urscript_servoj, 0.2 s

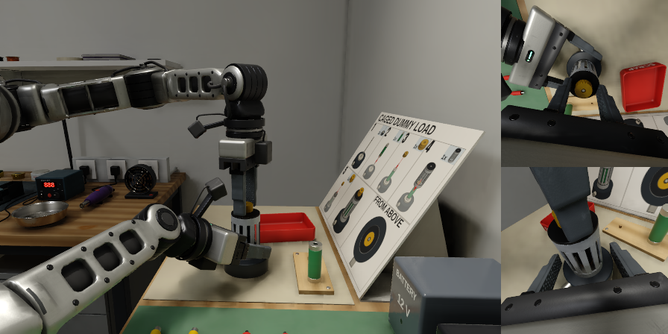R joints 57 37 -77 105 -158 33 46, 536 -2 44, 67 61 -42, 68 -73 0, 80. L joints 99 3 -96 55 -79 90 -155, 537 0 122, 0 0 -100, 45 89 0, 42. Torso joints 380. Camera 484 -568 319, 11 97 -22, 99 -11 -1
servoj([0.9876, 0.6392, -1.3465, 1.8286, -2.7571, 0.5674, 0.7946]) # right
rq_move(70) # right
servoj([1.7269, 0.0476, -1.6813, 0.9683, -1.3828, 1.5719, -2.7005]) # left
rq_move(158) # left
set_torso([0.380])

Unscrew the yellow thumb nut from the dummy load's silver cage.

rq_move(162) # right
rq_move(251) # left
